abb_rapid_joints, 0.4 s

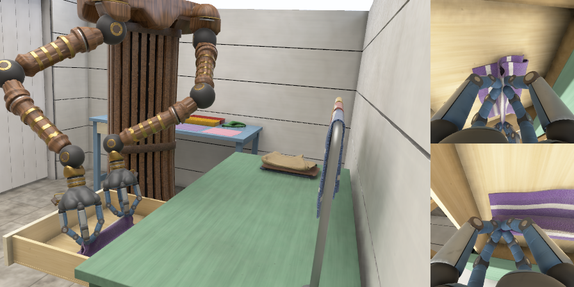R joints 88 67 -133 99 38 -37 -35, 528 -479 750, 37 5 -93, 17 98 12, 9, tips 0 -14 177, 11 -3 175, -2 15 176, -14 2 177. L joints -26 58 -113 74 43 -75 19, 394 -290 750, 36 5 -93, 18 98 12, 13, tips 0 18 176, 12 -2 173, 1 -15 174, -15 1 175. Torso joints 492. Base. Camera 1603 -758 1343, -79 58 -22, 58 81 7
T_ROB_R: MoveAbsJ [87.8,66.6,-133.5,99.3,37.9,-36.8,-35.3], vmax, fine, tool0;
T_ROB_R: g_MoveTo 9.0;
T_ROB_R: Set_thumb [0.0,-14.1,176.9];
T_ROB_R: Set_index [10.9,-2.8,175.4];
T_ROB_R: Set_middle [-2.2,14.5,176.4];
T_ROB_R: Set_ring [-14.4,1.9,177.1];
T_ROB_L: MoveAbsJ [-26.4,58.5,-112.7,73.7,43.4,-74.9,19.1], vmax, fine, tool0;
T_ROB_L: g_MoveTo 12.8;
T_ROB_L: Set_thumb [0.0,17.7,176.3];
T_ROB_L: Set_index [11.8,-1.6,173.1];
T_ROB_L: Set_middle [1.0,-14.7,174.2];
T_ROB_L: Set_ring [-14.7,1.2,174.7];
Set_torso [492.0];
Set_base [0.0,0.0,0.0];

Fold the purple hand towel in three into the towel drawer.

T_ROB_R: MoveAbsJ [90.5,65.6,-135.4,97.5,36.7,-32.0,-36.8], vmax, fine, tool0;
T_ROB_R: g_MoveTo 0.1;
T_ROB_R: Set_thumb [0.0,-7.9,173.5];
T_ROB_R: Set_index [2.7,0.4,170.8];
T_ROB_R: Set_middle [0.0,4.6,171.1];
T_ROB_R: Set_ring [-4.3,-0.5,171.2];
T_ROB_L: MoveAbsJ [-31.1,57.1,-112.3,69.0,42.7,-75.3,20.3], vmax, fine, tool0;
T_ROB_L: g_MoveTo 0.0;
T_ROB_L: Set_thumb [0.0,13.3,173.6];
T_ROB_L: Set_index [8.6,0.3,171.5];
T_ROB_L: Set_middle [0.2,-9.3,171.2];
T_ROB_L: Set_ring [-9.1,0.0,171.4];
Set_torso [490.9];
Set_base [-0.1,0.0,0.0];
